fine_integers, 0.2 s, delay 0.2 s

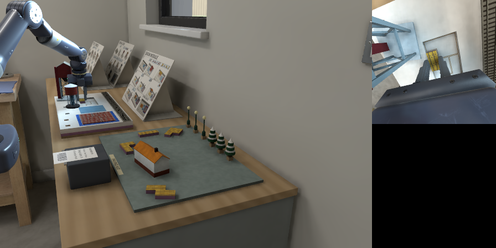R 443 478 53, 1 15 -99, 100 0 1, 25. Base. Camera 303 -1121 452, 39 86 -33, 91 -40 1
44349,47787,5257,-21427,-21474,-1744,2466,0,0,0

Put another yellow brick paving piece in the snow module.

44406,47675,6067,-21398,-21500,-1738,3966,3,3,0
